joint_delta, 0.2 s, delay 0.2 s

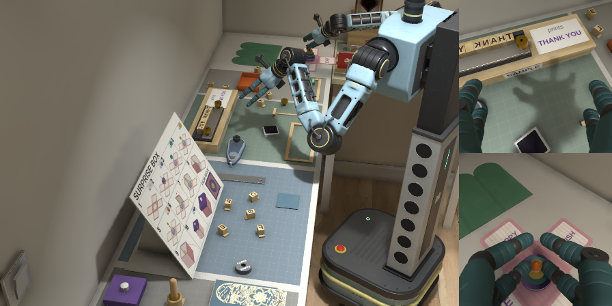R joints 50 56 -63 99 -157 61 -21, 623 -327 76, 71 -21 -67, -28 -96 0, 6, tips 19 -10 131, 19 13 131, -19 14 131, -19 -12 131. L joints 4 37 -2 137 24 -96 123, 471 291 152, 64 9 -77, 14 -99 0, 112, tips 19 66 131, 19 -66 131, -19 -66 131, -19 66 131. Torso joints 675. Base. Camera -641 1844 1208, 51 -64 -57, -79 -62 0

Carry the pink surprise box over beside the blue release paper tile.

R500500500500500500500494t500507500i500492500m500499500r500502499 B500500500
